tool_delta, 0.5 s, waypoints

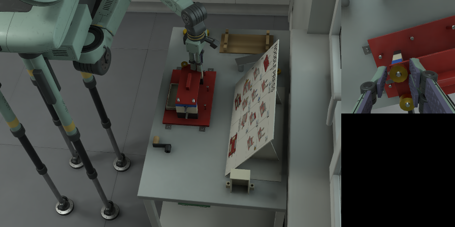R -46 1429 1295, 0 100 0, -41 0 -91, 33. Base. Camera 1560, -9 80 59, 99 11 0

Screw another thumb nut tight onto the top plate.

R500500500500500468482 B500500500
